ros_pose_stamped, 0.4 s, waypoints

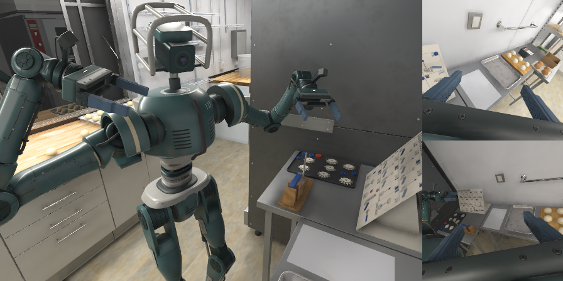R 230 -243 553, 67 65 -37, 67 -74 -9, 110. L 394 321 400, 70 -56 -44, -58 -81 11, 110. Base. Camera 721 -463 677, -68 60 -41, 68 73 -5
right_pose: {position: {x: 0.2304, y: -0.2430, z: 0.5528}, orientation: {x: -0.780, y: -0.274, z: -0.511, w: 0.234}}
right_gripper: {position: 0.1100}
left_pose: {position: {x: 0.3938, y: 0.3206, z: 0.4001}, orientation: {x: 0.817, y: -0.231, z: 0.488, w: 0.203}}
left_gripper: {position: 0.1100}
base: {forward: 0.0000, left: 0.0000, turn_left: 0.000}

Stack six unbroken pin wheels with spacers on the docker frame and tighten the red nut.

right_pose: {position: {x: 0.2301, y: -0.2430, z: 0.5528}, orientation: {x: -0.780, y: -0.274, z: -0.511, w: 0.234}}
left_pose: {position: {x: 0.3534, y: 0.4254, z: 0.3082}, orientation: {x: 0.886, y: -0.119, z: 0.430, w: 0.129}}
base: {forward: -0.0001, left: 0.0000, turn_left: 0.000}
